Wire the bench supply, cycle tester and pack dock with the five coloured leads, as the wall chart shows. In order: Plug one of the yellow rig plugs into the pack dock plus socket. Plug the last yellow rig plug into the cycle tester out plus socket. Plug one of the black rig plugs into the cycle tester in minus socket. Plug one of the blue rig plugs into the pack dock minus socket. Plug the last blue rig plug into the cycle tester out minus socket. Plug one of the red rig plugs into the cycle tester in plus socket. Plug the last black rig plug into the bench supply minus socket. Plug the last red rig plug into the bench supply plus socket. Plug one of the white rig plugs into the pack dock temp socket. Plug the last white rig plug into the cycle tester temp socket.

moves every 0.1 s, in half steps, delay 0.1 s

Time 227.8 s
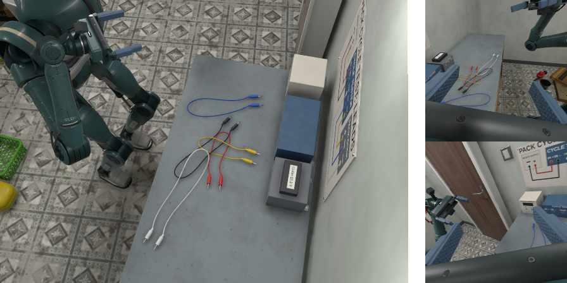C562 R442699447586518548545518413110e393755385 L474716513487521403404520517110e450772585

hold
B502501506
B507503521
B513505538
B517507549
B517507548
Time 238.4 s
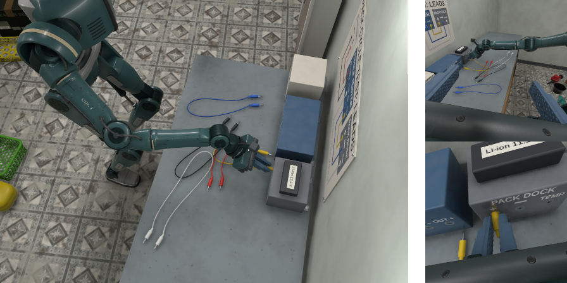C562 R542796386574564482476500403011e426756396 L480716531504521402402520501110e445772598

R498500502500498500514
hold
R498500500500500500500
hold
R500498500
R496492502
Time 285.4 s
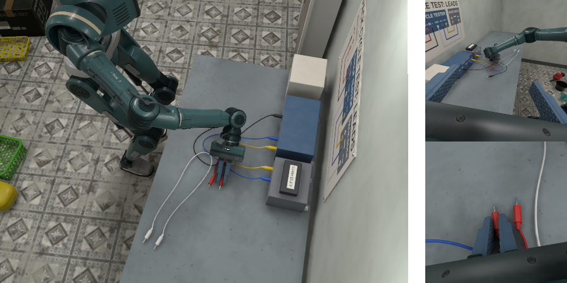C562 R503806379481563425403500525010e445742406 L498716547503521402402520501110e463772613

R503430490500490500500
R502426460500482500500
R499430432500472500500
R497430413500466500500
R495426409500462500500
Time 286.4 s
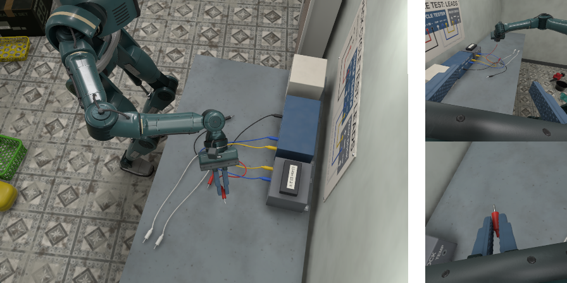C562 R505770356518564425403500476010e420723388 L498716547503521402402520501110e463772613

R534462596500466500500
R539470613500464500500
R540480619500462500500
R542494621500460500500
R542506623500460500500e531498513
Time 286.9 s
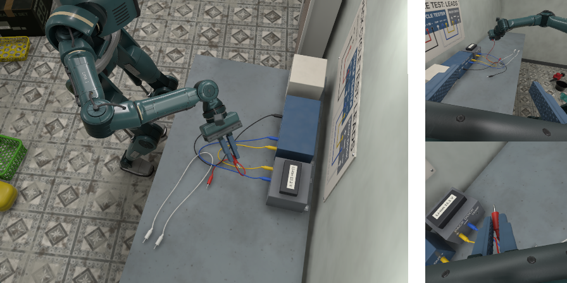C562 R513762381540563434414500448010e422720388 L498716547503521402402520501110e463772613

R542518621500460500500e535500516
R540528619500462500500e540508520
R536540616500462502500e542512522
R536548616500462502500e544518527
R535556610500464500500e542524526
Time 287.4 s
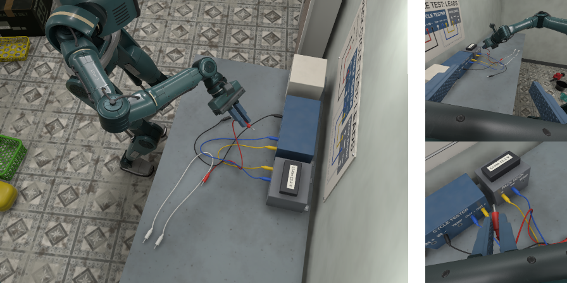C562 R524769417562564455442499419010e435723395 L498716547503521402402520501110e463772613

R533564606502466500500e545530533
R532570602502468500500e543534535
R530574596500468500500e542538539
R530568576500474498500e535536536
R534556556500480500500e529530533
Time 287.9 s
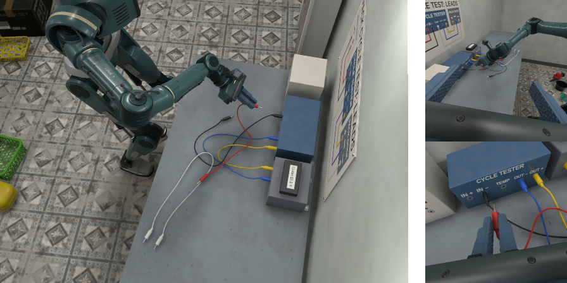C562 R532785443572564474467499406010e444730403 L498716547503521402402520501110e463772613

R543540531500488500500e527518531
R550526507500494500500
R543516494
R531510491
R517504494
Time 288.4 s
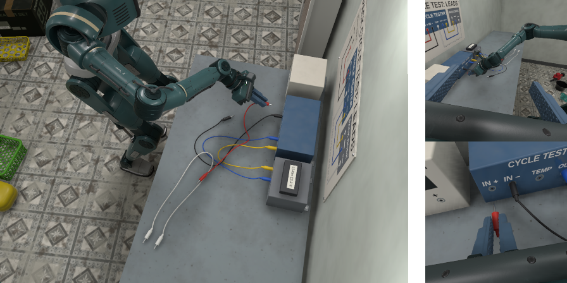C562 R544796450575564482477499403010e452736412 L498716547503521402402520501110e463772613

hold
R500498500
hold
hold
hold
R504500498
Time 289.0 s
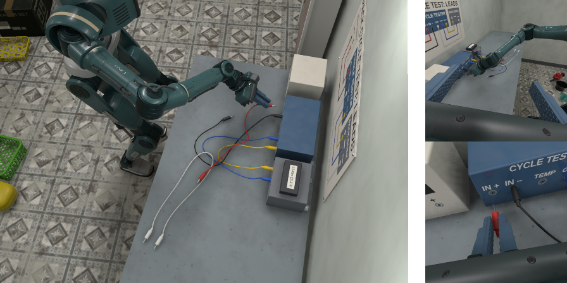C562 R546796449575564482477500403010e452736412 L498716547503521402402520501110e463772613

R508500497
R513500495
R517500496502498498500
R517500496
R515500495500500500500
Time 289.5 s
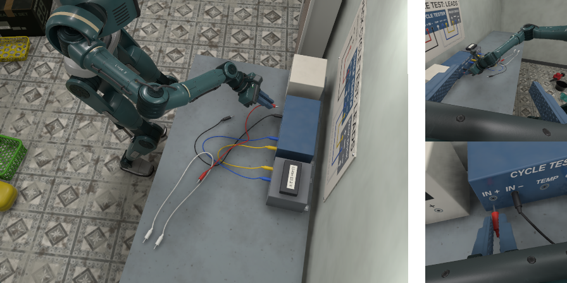C562 R549796448575563483477501403010e453736413 L498716547503521402402520501110e463772613

R517500496
R517500496
R513500495
R508500497
hold
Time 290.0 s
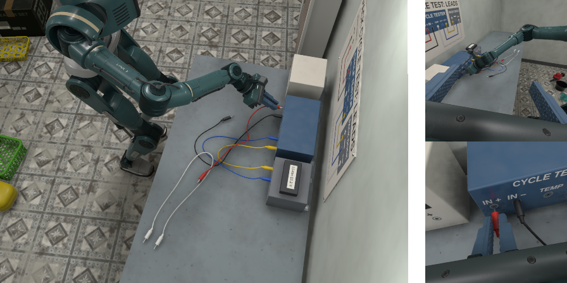C562 R553796447575564483477500403010e454736415 L498716547503521402402520501110e463772613

hold
R506498499
R512498497
R517498496
R521498494
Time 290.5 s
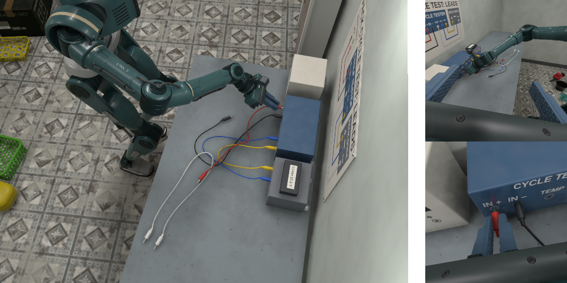C562 R554796447575564483477500403010e455736416 L498716547503521402402520501110e463772613

R519498496
R521500494
hold
hold
R508498497
R504498498
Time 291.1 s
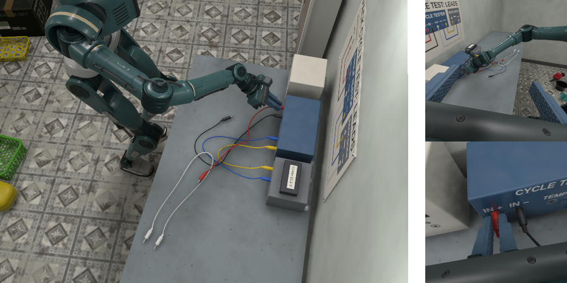C562 R556796447574565482477500403010e456736417 L498716547503521402402520501110e463772613

R500498500
R498498500
hold
hold
R498498502500500500515
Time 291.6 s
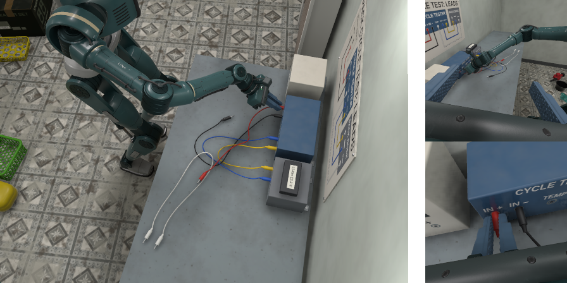C562 R556796447575564483477500403010e455737417 L498716547503521402402520501110e463772613

hold
hold
hold
hold
hold
R496496500e500490498
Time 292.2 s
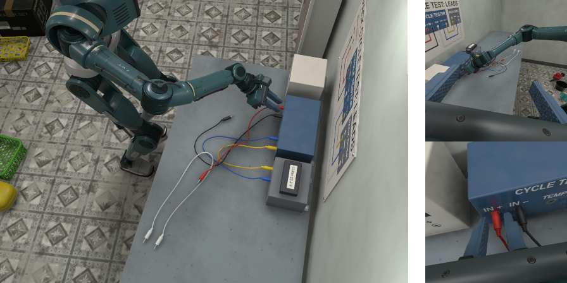C562 R555796447575564483477500403025e455736416 L498716547503521402402520501110e463772613

R490488501
R478472504
R463458506500498500500
R447458503500492500503
R434470493500486500500
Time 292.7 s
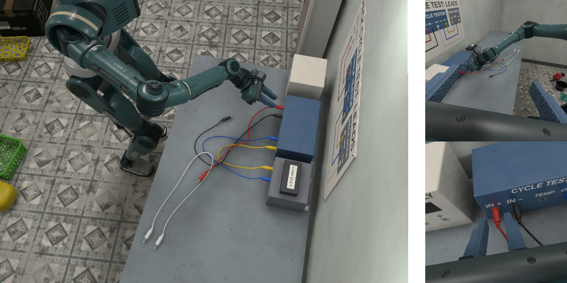C562 R549789448575564484479500402025e453733412 L498716547503521402402520501110e463772613

R424490480500476502500e435478433
R411506471500468502500
R403516468500462502500
R397520465500460504500
R397520465500460504500e391480447
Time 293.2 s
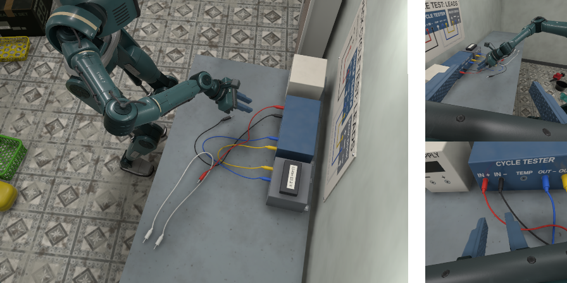C562 R526788441576564504505500400028e433728394 L498716547503521402402520501110e463772613

R397522465500460502500e394476459
R405520468500462502500e403478470
R418518473500468504500e416486479
R440512480500476502500e439492488
R461508486500484500500e461492492
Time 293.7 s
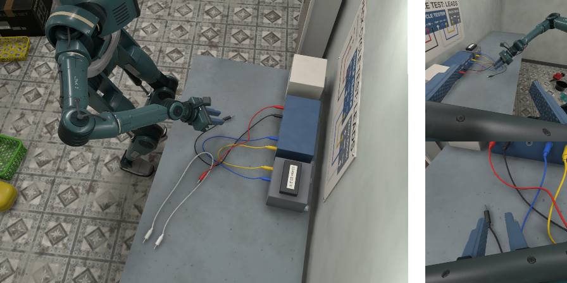C562 R501793433570566528537500407028e406724384 L498716547503521402402520501110e463772613

R481504492500492500500e482494496
R492504497500496502500e494498499
R498502500
hold
hold
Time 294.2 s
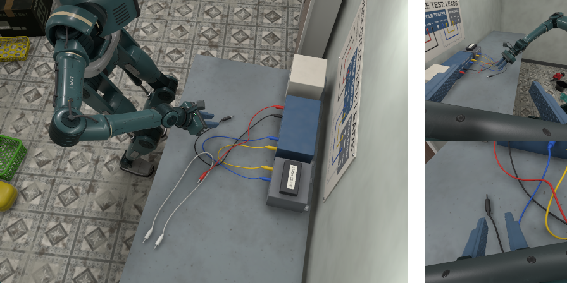C562 R497793431568566532542500409028e400723383 L498716547503521402402520501110e463772613

R506504505
R513510511500502500500
R522518522
R531526531500504500500
R537530536
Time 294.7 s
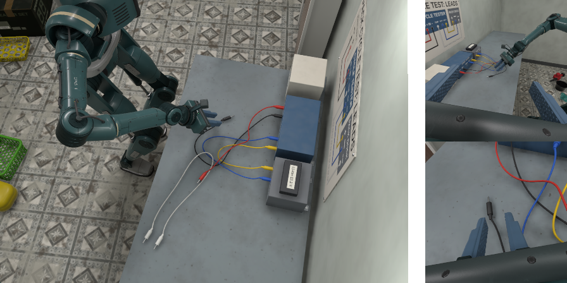C562 R502797436568566531541500409028e407726384 L498716547503521402402520501110e463772613

R537532534500504500500
R528530525
R517528514
R509522507
R506518505
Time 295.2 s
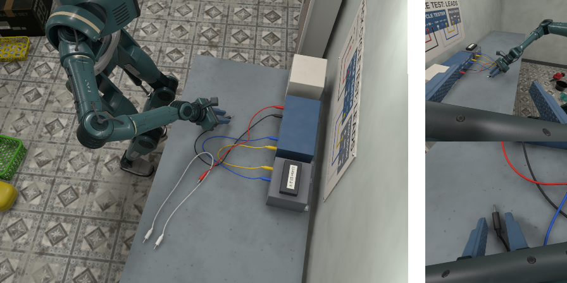C562 R508805442569566530540500408028e415733387 L498716547503521402402520501110e463772613

hold
R500506500498500500472
hold
hold
hold
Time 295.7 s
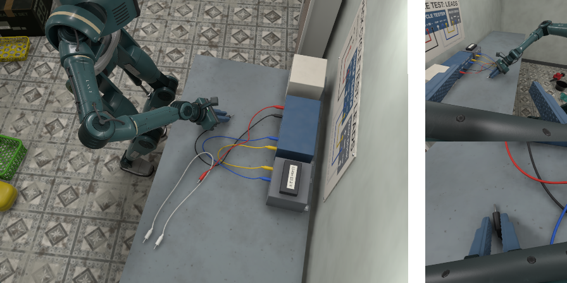C562 R508806443569566530540500408012e416735387 L498716547503521402402520501110e463772613

hold
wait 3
R502494498
R506480503e504484498
R514456518500504500500e510478499
R521440530500508500500e522478504
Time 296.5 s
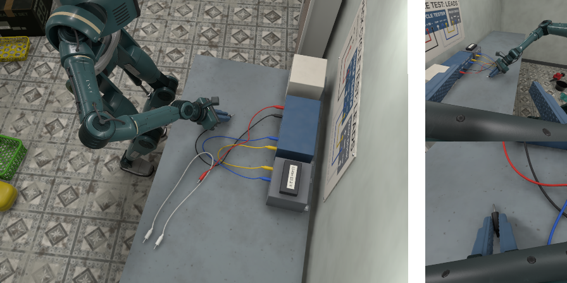C562 R509804443569566529539500408011e416733387 L498716547503521402402520501110e463772613

R537444548500516500500e547494517
R552456564500526500500
R562468579500534500500
R568476585500538498500
R569486588500538498500e611528590
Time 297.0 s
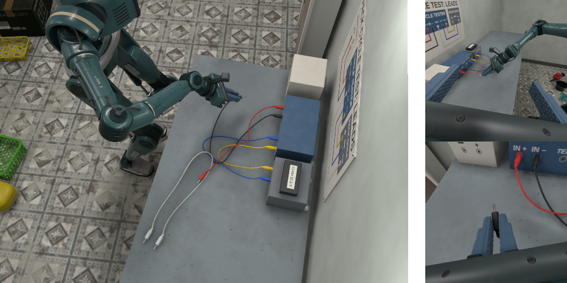C562 R522791459573567513518500402011e438736399 L498716547503521402402520501110e463772613

R567496587500538498500e606522603
R566506585500538498500e593524614
R564516583500536500500
R558520564500528500500
R552520542500520500500
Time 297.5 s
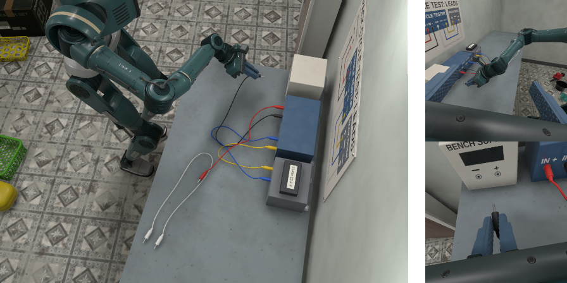C562 R538791481574566490486500401011e458742423 L498716547503521402402520501110e463771613

R553518515500510498500
R553518497500504500500
R543514490
R531510491
R517506494
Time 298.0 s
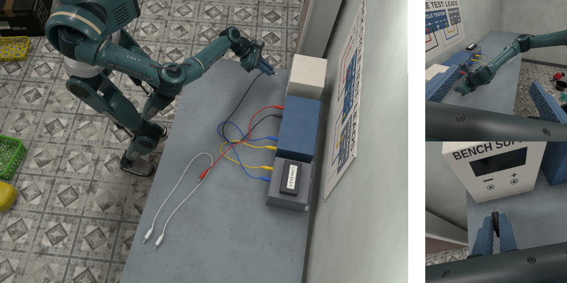C562 R552796485572567482476500403011e464745439 L498716547503521402402520501110e463772613

R504502496
hold
hold
hold
hold
R504500498
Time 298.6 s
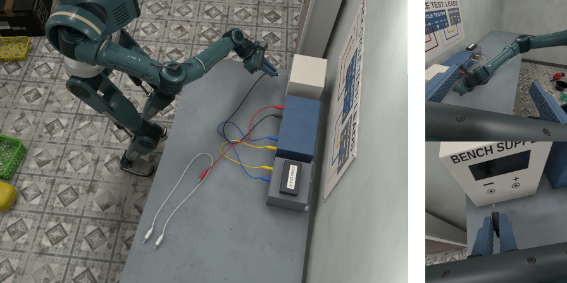C562 R554797485573566482477500403011e464745440 L498716547503521402402520501110e463772613

R510500497
R514498497
R519498496
R519498496
R517500496500500498500
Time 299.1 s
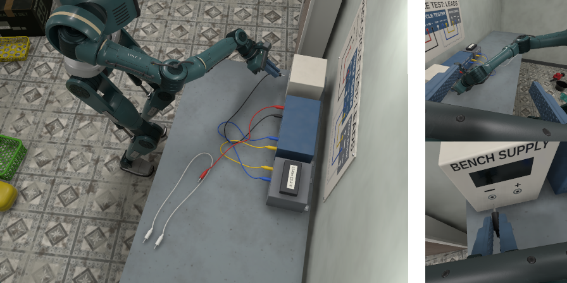C562 R558796484573566482476500403011e465744442 L498716547503521402402520501110e463772613

R517500496
R517500496
R512500497
R510500497
hold
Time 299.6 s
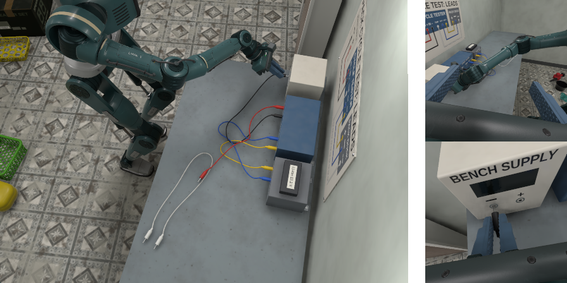C562 R561796483573566482477500403011e466744444 L498716547503521402402520501110e463772613

hold
hold
R506500497
R510500497
R517500496
R521500494
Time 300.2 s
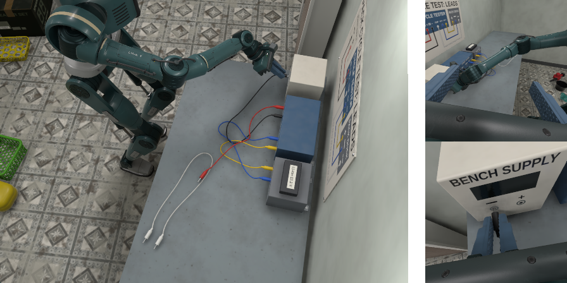C562 R563796483573566482477500403011e466744445 L498716547503521402402520501110e463772613

R519500494
R521500494
R517500494
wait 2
R508500497
R504500496
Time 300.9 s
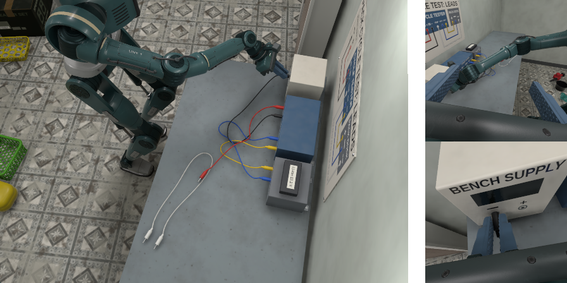C562 R565796482572567482476500403011e466744448 L498716547503521402402520501110e463772613

R502500498
R498500500
hold
hold
R498500500500500500500
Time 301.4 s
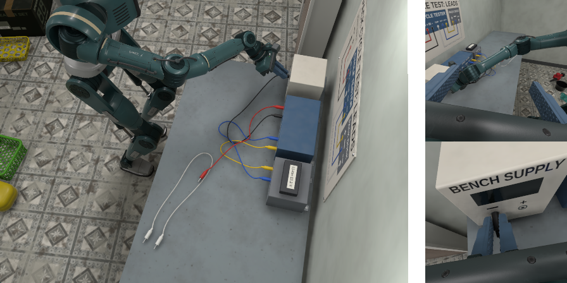C562 R565796482573566483477500403011e466744447 L498716547503521402402520501110e463772613

hold
R498500500500500500514
hold
hold
hold
R500498500
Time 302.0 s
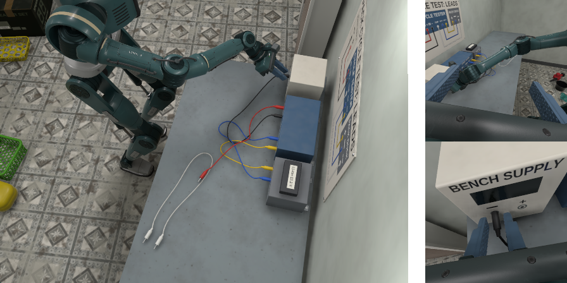C562 R564796482573566483477500403025e466744447 L498716547503521402402520501110e463772613

R492488501
R482476502
R468462501500504500500
R456452495500508500503
R452460475500520500500e496476463
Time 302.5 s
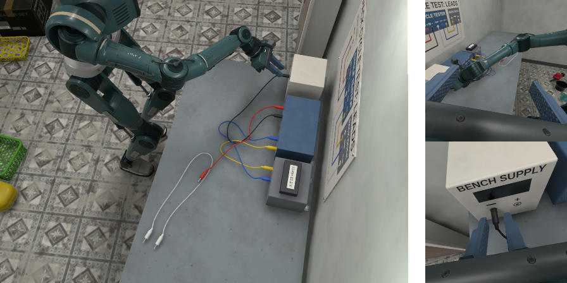C562 R559790482573566481475500403025e466742442 L498716547503521402402520501110e463772613

R451478451500534500500e495484471
R449496428500544500500e495478471
R449506414500552500500e495484475
R447508408500556500500e492494477
R445510410502556502500e494488479
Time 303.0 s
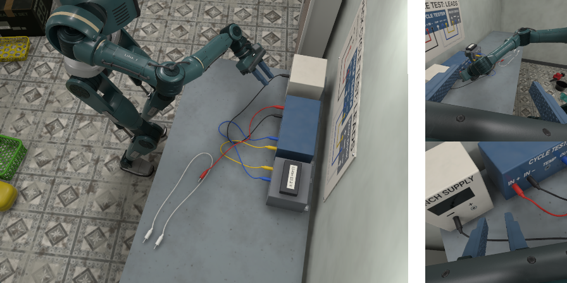C562 R545787466562566457442500419028e464737433 L498716547503521402402520501110e463772613

R445508410500556500500e492490479
R445508410500556500500e494486481
R441510409500558502500e496476481
R443508412500556500500e496480481
R443508414500556500500e488492477
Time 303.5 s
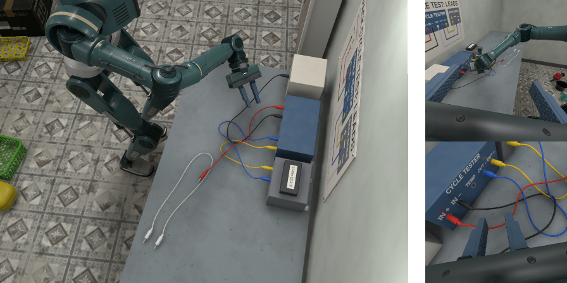C562 R529789439528566430407501463028e462733426 L498716547503521402402520501110e463772613

R442508416500556500500e492490481
R442508416500556502500e486494476
R442506418500556502500e486504476
R442508420500556500500e483500474
R442510422500554500500e483496474
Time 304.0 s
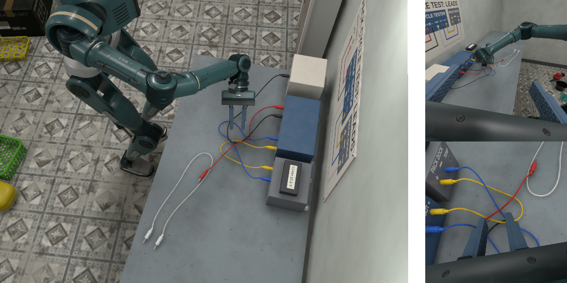C562 R513791416489566426401500515028e458732419 L498716547503521402402520501110e463771613

R442508422500554500500e486494476
R444508424500554500500e490492481
R451506431500550500500
R456506441500544500500
R466506456500532500500
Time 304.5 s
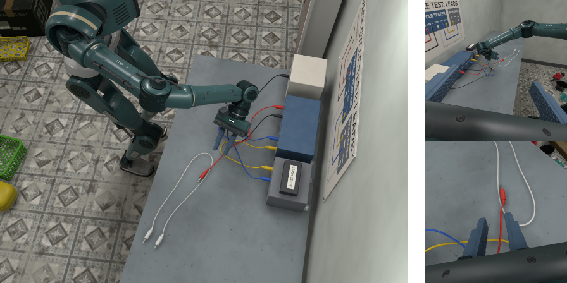C562 R500793398458566437417500556028e455731415 L498716547503521402402520501110e463771613

R481502474500518500500
R493500489500508500500
R498500498
hold
hold
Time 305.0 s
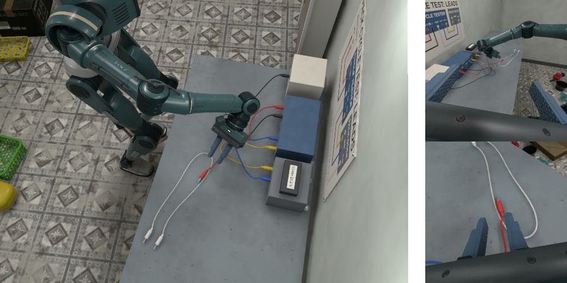C562 R496794393451566443425500566028e453732413 L498716547503521402402520501110e463772613

R493502493500498500485
R482506484500496500500
R467508470500494500500
R456510461500492500500
R448512456500492500500
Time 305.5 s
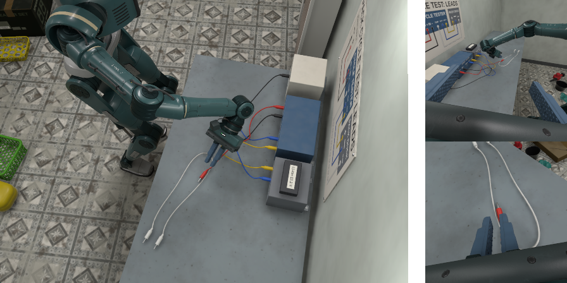C562 R490795387453566441422500563013e447731405 L498716547503521402402520501110e463772613

R446514456500492502500
R450514459500492502500
R455514465500494500500
R470520477500496500500
R485528488
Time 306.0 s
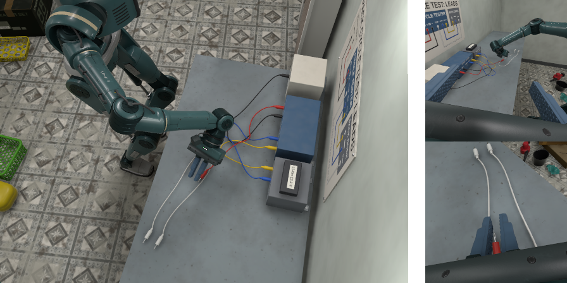C562 R477800377457566438418500557013e435731396 L498716547503521402402520501110e463772613

R496528496
R500522498
R500518500
R500516500500498500529
R500510500
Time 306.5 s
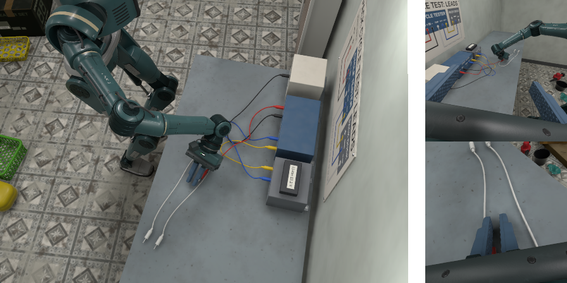C562 R477806377457566438418500557014e436734397 L498716547503521402402520501110e463772613

hold
hold
hold
hold
R502500498
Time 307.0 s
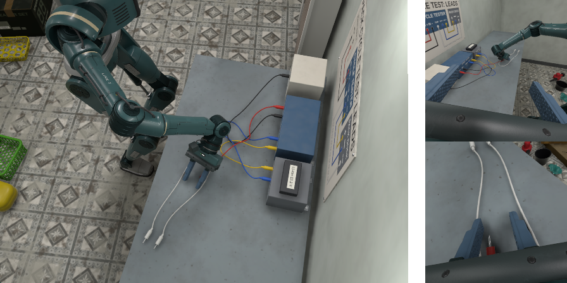C562 R477806377457565438418500557042e436734397 L498716547503521402402520501110e463772613

R513500491
R522500486
R515500489
hold
hold
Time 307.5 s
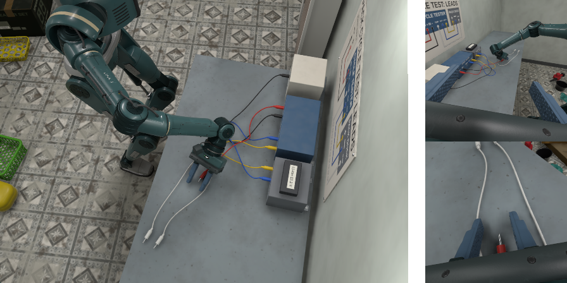C562 R480806374457566438418500557042e438734398 L498716547503521402402520501110e463772613

R500500502500500500477
hold
hold
hold
hold
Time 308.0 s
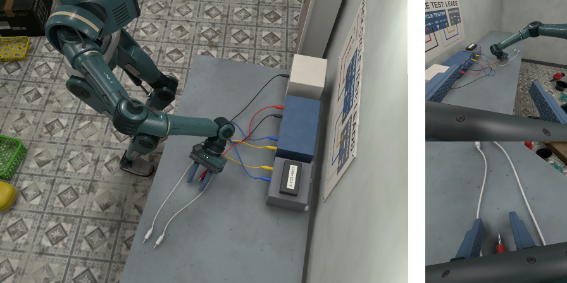C562 R480806375457566438418500557036e438734398 L498716547503521402402520501110e463772613

hold
hold
hold
R502500500
R505500507
R511500513
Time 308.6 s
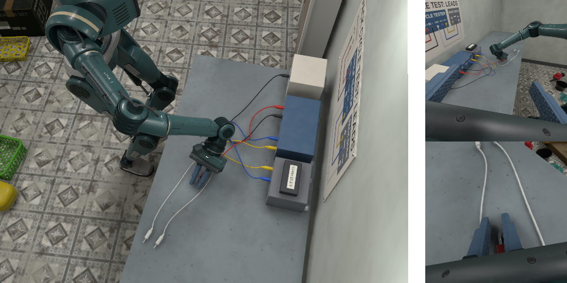C562 R480806375457566438418500557019e438734399 L498716547503521402402520501110e463772613

R512500519
R514500522
R516500522
R516500522
R516500522
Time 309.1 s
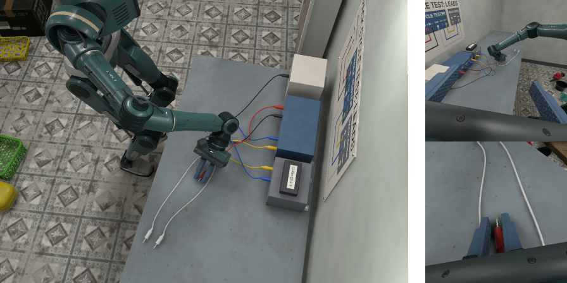C562 R484806380457566438418500557019e441735401 L498716547503521402402520501110e463772613

R514500522
R512502517
R511504513
R505502507
hold
